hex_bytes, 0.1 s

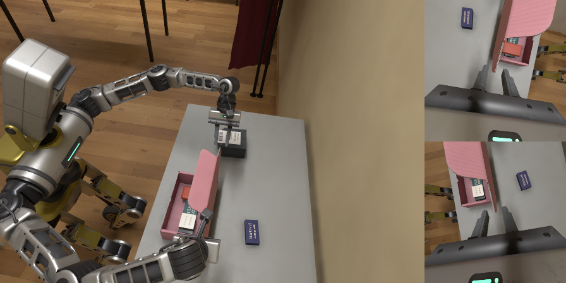R -6 724 248, 12 87 48, 99 -5 -16, 30. L 59 738 615, -8 88 -46, -99 0 17, 30. Base. Camera 977, 3 77 64, 100 -3 0

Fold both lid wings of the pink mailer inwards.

7FE7FD8568257E782DBA8800800800800800800BAF800800800
